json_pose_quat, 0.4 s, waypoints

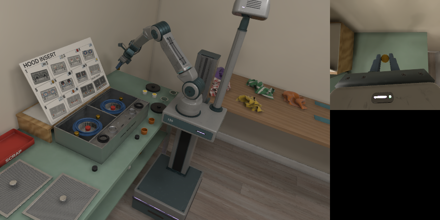R -121 -638 1003, 6 -51 -86, -99 -11 -1, 24. Base. Camera 1362 277 1834, -79 -26 -56, -41 90 16
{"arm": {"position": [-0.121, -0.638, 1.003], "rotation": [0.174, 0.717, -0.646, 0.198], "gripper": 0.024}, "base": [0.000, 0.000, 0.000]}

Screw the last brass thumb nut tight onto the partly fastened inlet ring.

{"arm": {"position": [0.022, -0.573, 1.003], "rotation": [0.125, 0.839, -0.476, 0.231], "gripper": 0.000}}
